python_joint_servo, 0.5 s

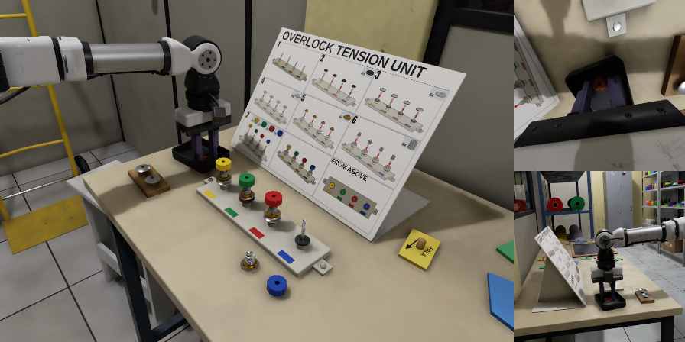R joints -56 82 91 63 97 86 -100, 826 265 16, 0 0 -100, -100 -5 0, 29. Torso joints 604. Camera 478 -342 417, 54 65 -54, 78 -62 3
arm.servo_j([-0.983, 1.428, 1.590, 1.105, 1.688, 1.494, -1.748])
arm.gripper.move(0.029)
torso.move(0.604)

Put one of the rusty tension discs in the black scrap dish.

arm.servo_j([-0.985, 1.437, 1.585, 1.111, 1.682, 1.503, -1.751])
arm.gripper.move(0.039)
